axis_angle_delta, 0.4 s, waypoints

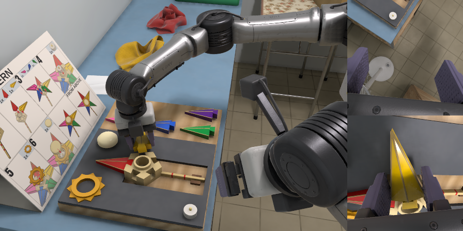R 603 -55 84, -14 -2 -99, -98 -13 14, 44. L 391 290 349, 14 -56 -82, -97 -24 0, 94. Base. Camera 500 608 713, 2 -77 -63, -100 -3 0

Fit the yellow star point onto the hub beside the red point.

right position: 0.1 0.0 -0.3; rotation: 0.17 -0.48 0.86 0.2; gripper: 3.4
left position: 0.0 0.0 -0.1; rotation: 0.56 0.83 0.00 0.2
base: -0.1 0.0 0.0
